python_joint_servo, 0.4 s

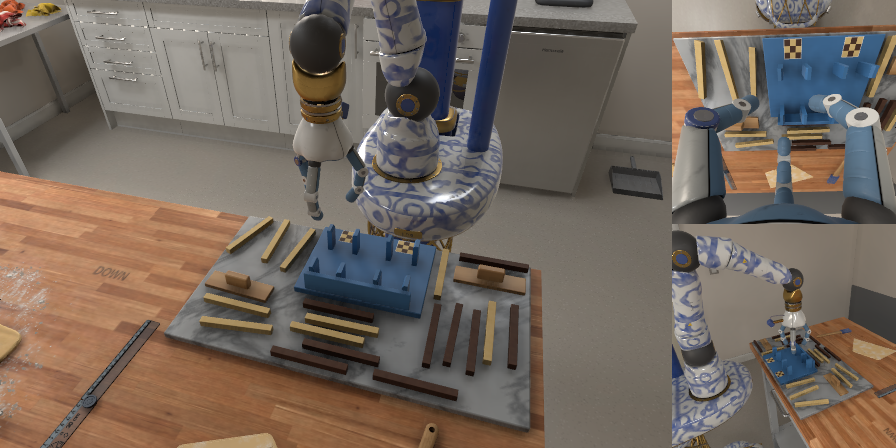R joints -90 -14 -96 117 -15 63 -56, 399 -82 160, -1 1 -100, 54 84 0, 65, tips 0 -40 147, 35 20 147, -35 20 147. Torso joints 562. Base. Camera 1013 133 625, -74 -24 -63, -29 96 -3
arm.servo_j([-1.579, -0.237, -1.671, 2.040, -0.259, 1.098, -0.979])
arm.gripper.move(0.065)
arm.move_thumb(0.000, -0.040, 0.147)
arm.move_index(0.035, 0.020, 0.147)
arm.move_middle(-0.035, 0.020, 0.147)
torso.move(0.562)
base.move(0.000, 0.000, 0.000)

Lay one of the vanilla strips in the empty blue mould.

arm.servo_j([-1.505, -0.261, -1.731, 2.034, -0.287, 1.087, -0.964])
arm.gripper.move(0.029)
arm.move_thumb(0.000, -0.023, 0.146)
arm.move_index(0.018, 0.011, 0.145)
arm.move_middle(-0.018, 0.011, 0.145)
